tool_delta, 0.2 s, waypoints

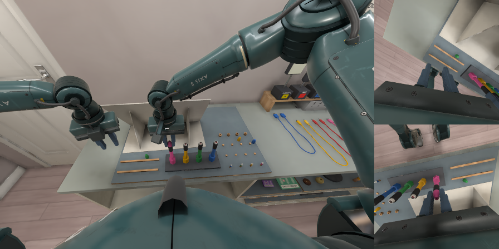R -66 387 282, 0 100 0, -100 0 -10, 16. L -274 364 261, -5 100 2, 91 4 40, 29. Base. Head -4 46. Camera 557, 0 71 70, 100 0 0

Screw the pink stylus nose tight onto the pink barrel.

R499500501501500556498 L500500500 B500500500 E501500
